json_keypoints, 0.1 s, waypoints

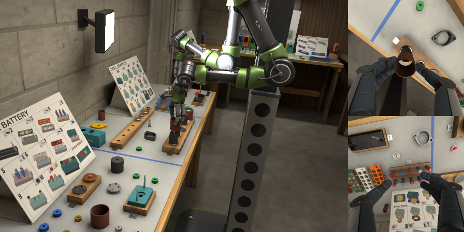R 363 -420 209, 1 0 -100, 5 100 0, 60, tips 0 -39 145, 12 38 147, -12 38 147. L 238 166 147, 0 0 -100, 61 -79 0, 36, tips 0 27 145, 12 -26 146, -12 -27 146. Base. Camera -20 1389 648, 20 -91 -36, -97 -24 8
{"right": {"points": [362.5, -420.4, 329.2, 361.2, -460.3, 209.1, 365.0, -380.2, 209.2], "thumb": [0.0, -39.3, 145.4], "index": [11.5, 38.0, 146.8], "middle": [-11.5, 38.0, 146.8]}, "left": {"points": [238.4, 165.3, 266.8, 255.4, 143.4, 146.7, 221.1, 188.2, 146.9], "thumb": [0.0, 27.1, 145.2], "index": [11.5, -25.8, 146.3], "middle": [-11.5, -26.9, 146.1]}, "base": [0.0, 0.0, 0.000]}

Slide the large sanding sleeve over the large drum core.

{"right": {"points": [363.9, -419.8, 328.9, 361.6, -460.0, 209.1, 366.3, -380.5, 208.8], "thumb": [0.0, -38.6, 145.8], "index": [11.5, 38.4, 146.8], "middle": [-11.5, 38.4, 146.8]}, "left": {"points": [240.4, 165.4, 261.6, 253.7, 149.0, 141.7, 228.2, 182.2, 141.6], "thumb": [0.0, 15.9, 141.5], "index": [11.5, -16.4, 144.1], "middle": [-11.5, -16.3, 143.4]}, "base": [-0.3, -0.2, 0.000]}
